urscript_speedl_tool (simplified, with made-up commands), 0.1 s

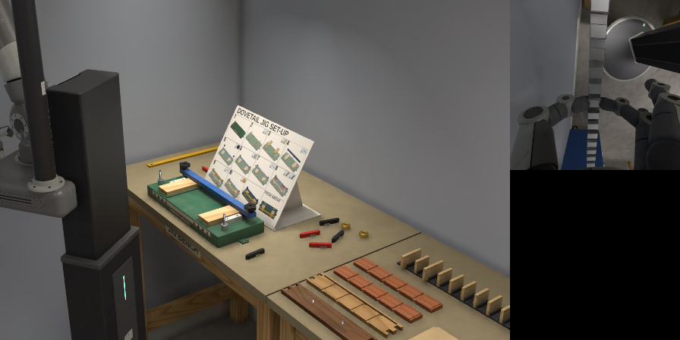R -823 929 2009, 5 100 -5, 67 -7 -74, 13, tips 0 -21 157, 30 94 176, 0 16 160, -30 95 176. Base. Camera 1053, 0 40 91, 100 0 0

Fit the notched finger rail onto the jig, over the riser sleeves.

speedl(in_tool([0.000, 0.000, 0.000, 0.00, 0.00, 0.00]), a=5)
rq_move(255)
set_thumb([0.000, 0.000, 0.000])
set_index([0.000, 0.000, 0.000])
set_middle([0.000, 0.000, 0.000])
set_ring([0.000, 0.000, 0.000])
set_base([-0.003, 0.000, -0.05])
